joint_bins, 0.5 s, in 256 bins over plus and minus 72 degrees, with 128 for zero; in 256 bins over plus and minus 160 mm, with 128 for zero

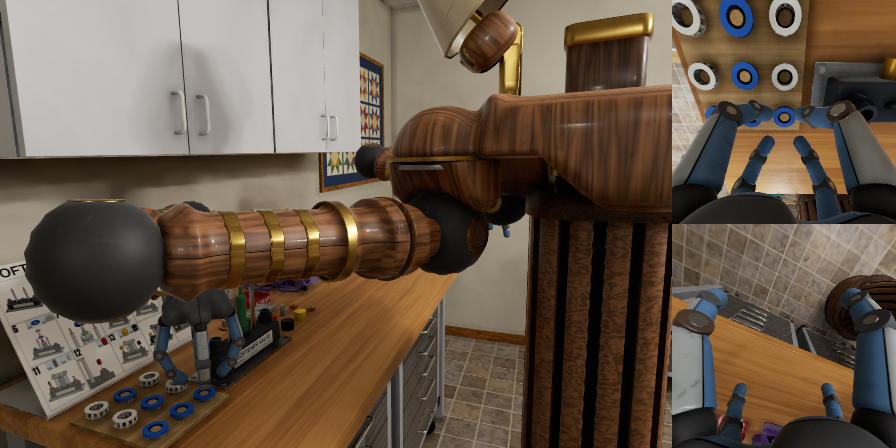R joints 15 101 82 117 76 92 -28, 248 -722 1133, 0 0 -100, 24 97 0, 195, tips 0 -110 179, 109 0 179, 0 109 179, -109 0 179. L joints 72 94 -92 130 -88 86 19, 517 324 1013, 0 0 -100, 78 -63 0, 49, tips 0 34 179, 35 0 179, 0 -35 179, -35 0 179. Torso joints 318. Base. Camera -104 876 1411, 50 -85 -15, -87 -50 -3

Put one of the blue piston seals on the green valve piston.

128 128 128 128 128 128 128 255 128 128 128 128 128 128 128 128 128 128 128 128 127 125 121 128 121 125 129 29 128 121 128 122 128 128 128 134 128 134 128 128 128 128 128 128
